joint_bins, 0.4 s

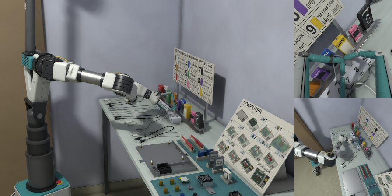R joints 85 55 -112 102 9 -75 -84, 755 -419 65, 73 -51 -45, -54 -1 -84, 2, tips 0 -3 167, 12 2 169, -7 2 166. Torso joints 290. Base. Camera -619 -1906 796, 57 76 -31, 80 -60 1

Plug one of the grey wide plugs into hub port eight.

130 126 122 126 129 129 132 0 128 128 128 128 128 128 128 128 128 127 128 128 128
